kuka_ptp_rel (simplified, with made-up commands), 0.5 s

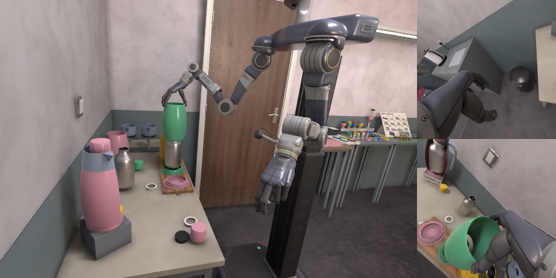R joints 27 34 12 92 22 -100 -42, 500 -396 433, 1 0 -100, 98 22 1, 96, tips 15 -18 120, 21 110 122, 4 110 124, -13 105 122, -28 102 103. L joints 12 -11 27 112 4 -65 1, 339 420 291, -1 0 -100, -78 -63 1, 58, tips 15 -10 124, 24 -84 125, 6 -84 125, -10 -40 66, -21 -39 59. Torso joints 829. Base. Camera 673 904 635, -28 -92 -29, -96 27 8

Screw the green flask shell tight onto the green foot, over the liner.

R: PTP_REL {A1 0.59, A2 -1.14, A3 -0.27, A4 -2.06, A5 2.13, A6 1.25, A7 -4.79}
L: GRIP(58.9)
